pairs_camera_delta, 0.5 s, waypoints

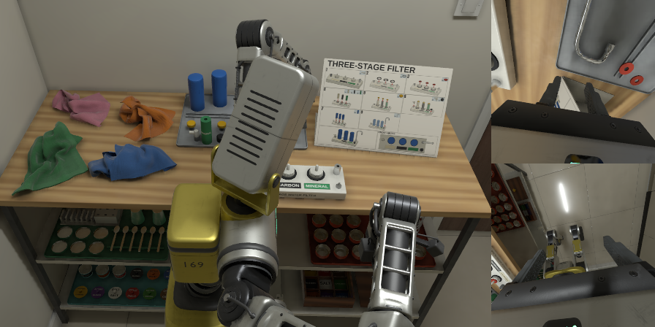R 263 234 954, -1 72 69, -1 69 -72, 110. L 194 -149 1592, 16 71 69, -5 -69 72, 46. Base. Camera 1938, 1 -72 -69

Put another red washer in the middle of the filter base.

R: position x=+0 y=+0 z=+0 | L: position x=-7 y=-97 z=+164 rotation rx=+0.0 ry=+0.2 rz=-0.1 | base forward=+0 left=+0 turn_left=+0.0
